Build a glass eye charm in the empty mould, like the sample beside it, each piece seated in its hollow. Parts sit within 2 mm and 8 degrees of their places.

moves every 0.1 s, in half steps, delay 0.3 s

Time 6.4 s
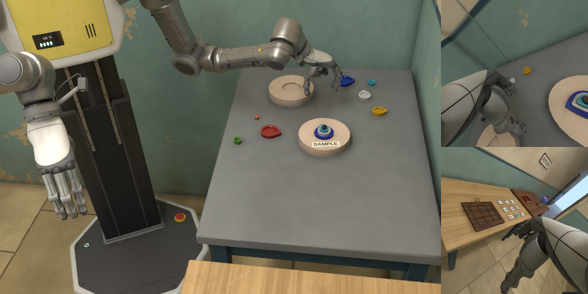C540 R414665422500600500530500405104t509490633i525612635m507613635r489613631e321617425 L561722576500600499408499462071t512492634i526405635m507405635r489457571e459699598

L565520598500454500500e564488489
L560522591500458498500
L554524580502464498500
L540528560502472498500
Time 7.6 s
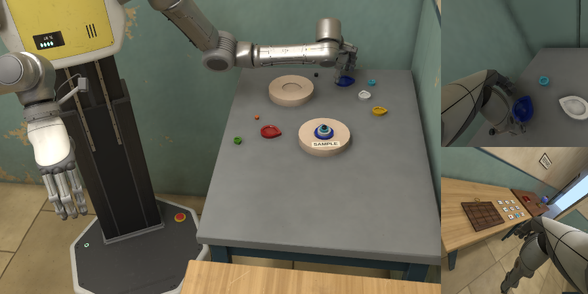C540 R414665422500600500530500405104t509490633i525612635m507613635r489613631e321617425 L584736612500600500443500418071t512492634i526405635m507405635r489457571e481694594

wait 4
L496496501
hold
L496496499
hold
hold
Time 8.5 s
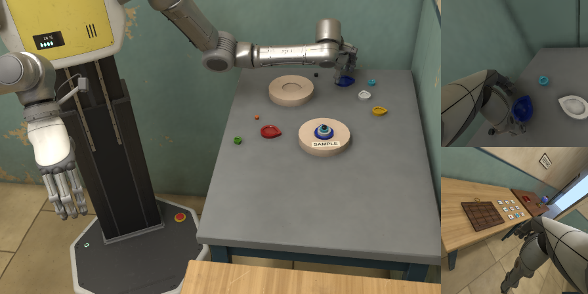C540 R414665422500600500530500405104t509490633i525612635m507613635r489613631e321617425 L584736612500600500442500418071t512492634i526405635m507405635r489457571e481695594

L498510498t500498500i500503500m500503500
L499522496t501496500i500505500m500505500
L496520497
L498512500500500500500t500499500i500501500m500501500
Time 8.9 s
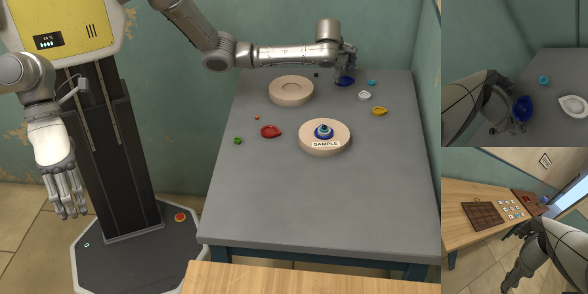C540 R414665422500600500530500405104t509490633i525612635m507613635r489613631e321617425 L584736611500600500442500418071t512492634i526405635m507405635r489457571e481695594

Lt500491500i500504500m500504500r500500499
Lt500499500i500501500m500501500r500499500
Lt500496500i500502500m500502500r500499500
Lt500492499i500505499m500505499r500500497
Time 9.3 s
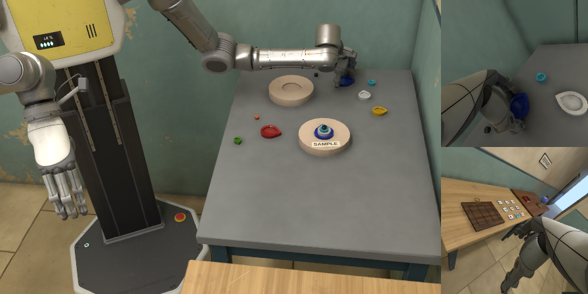C540 R414665422500600500530500405104t509490633i525612635m507613635r489613631e321617425 L584740611500600500443500418063t512489634i525409635m507410635r489457571e480695592

Lt500491499m500506499r500500497
Lt500490499i500506500m500506500r500500497
Lt500491499i500506500m500505500r500500497
Lt500490499i499507500m500506500r500500497
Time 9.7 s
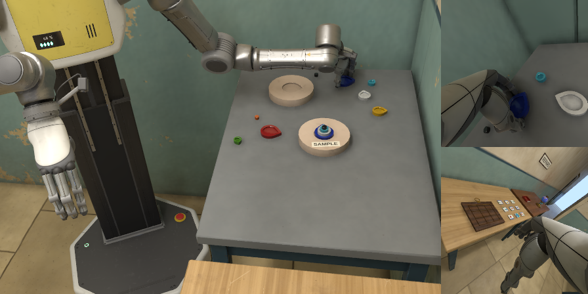C540 R414665422500600500530500405104t509490633i525612635m507613635r489613631e321617425 L584740611500600500442500418056t513484634i525412635m507412635r489456571e480695592

L498496502t500489499r500500497
L496484499t501488498i499507499r500499497
L492470499t501488499r500499497
L476454497500502500500t501488498r500499497
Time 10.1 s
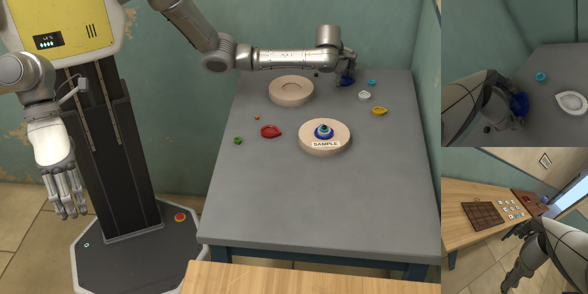C540 R414665422500600500530500405104t509490633i525612635m507613635r489613631e321617425 L584740611500600500442500418050t513482634i526415635m507416635r489456566e480695592

L453444491t500489499r500499497
L421448485500504500500t501488499e439516516
L394462477500506502500t500488499r500499499e413522514
L378478475500506502500t501488498e396524508
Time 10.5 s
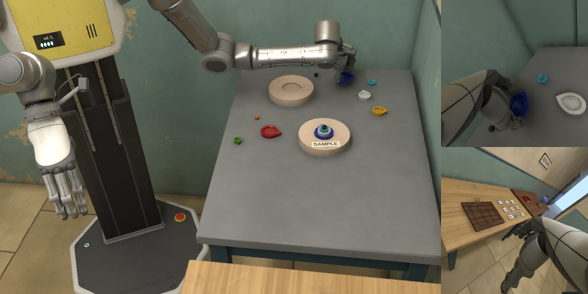C540 R414665422500600500530500405104t509490633i525612635m507613635r489613631e321617425 L582735610500600500442500418050t513482634i526416635m507416635r489455562e479695593

L377488473498506502500t501488498e391520499
L386498474500506502500t501488498
L400506478500506502500t500488498
L422514483t500488498
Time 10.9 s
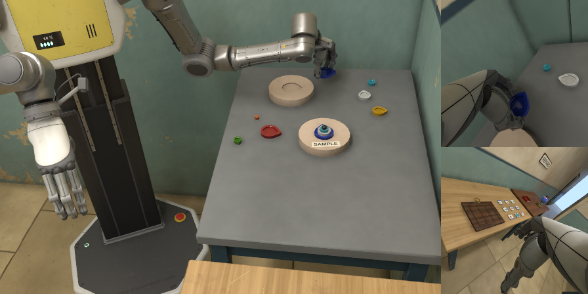C540 R414665422500600500530500405104t509490633i525612635m507613635r489613631e321617425 L563727606501600500439501421050t513482634i526416635m507416635r489454561e462700596

L441518488498504502500t500488498m500505498
L467520493t500488498
L484520498t500488499
L494512501t500488498
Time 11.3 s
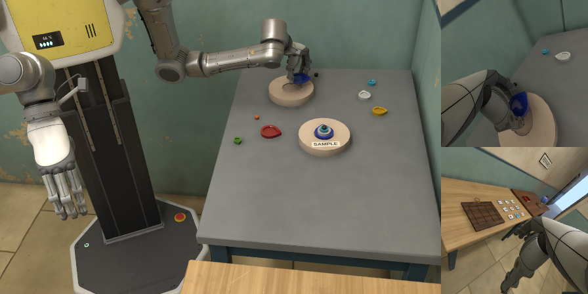C540 R414665422500600500530500405104t509490633i525612635m507613635r489613631e321617425 L542728601500600500436501423049t513482634i526416635m507416635r489454561e442702594

L498506502t500488498
Lt501488498
Lt500488498
Lt500488499
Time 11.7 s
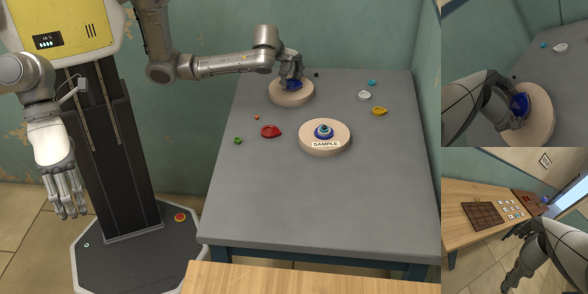C540 R414665422500600500530500405104t509490633i525612635m507613635r489613631e321617425 L538732600500600500435500424049t513482634i526416635m507417635r489454561e436702593

Lt500488499
L498500502t500491499i500505500m500504500
L496504501t500497500i500502500m500501500e497496510
L494506501500498498500t500500499i500499500m500499500e496494518
L496504501t500501500e499492520
